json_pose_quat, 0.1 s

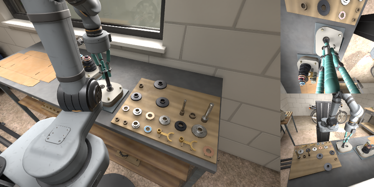R 445 129 151, -1 0 -100, -60 -80 1, 19. Base. Camera 25 -278 557, 63 33 -70, 43 -90 -4
{"arm": {"position": [0.445, 0.129, 0.151], "rotation": [0.003, 0.948, -0.318, -0.002], "gripper": 0.019}, "base": [0.000, 0.000, 0.000]}

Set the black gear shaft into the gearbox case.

{"arm": {"position": [0.444, 0.128, 0.140], "gripper": 0.010}}
